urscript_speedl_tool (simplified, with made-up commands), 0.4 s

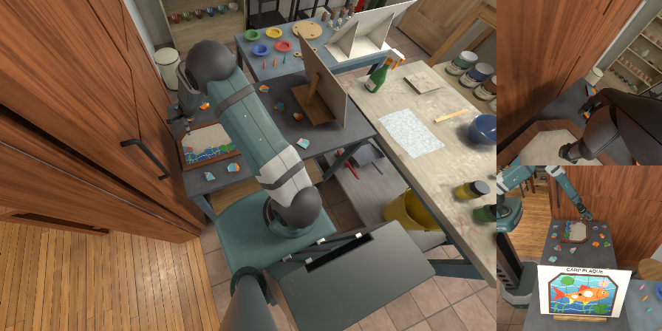R -297 754 569, -8 98 -16, -45 11 89, 44, tips 15 7 124, 15 87 125, 6 44 74. Base. Camera 817, 0 90 43, 100 0 0

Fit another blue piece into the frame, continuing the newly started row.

speedl(in_tool([-0.067, 0.181, 0.007, -0.18, -0.50, -0.60]), a=5)
rq_move(138)
set_thumb([0.000, 0.000, 0.000])
set_index([0.000, 0.000, 0.000])
set_middle([0.000, 0.000, 0.000])
set_base([0.000, 0.000, 0.000])
